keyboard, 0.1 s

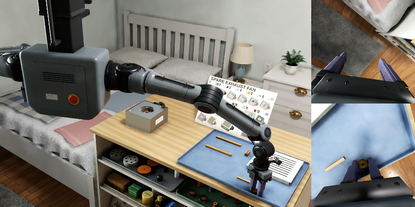R 464 984 1163, 1 100 0, 50 0 -86, 32. L -672 823 1709, 0 100 1, 98 0 -22, 94. Base. Camera 1004, 1 44 90, 100 -2 0

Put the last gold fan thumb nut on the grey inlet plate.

R> x32
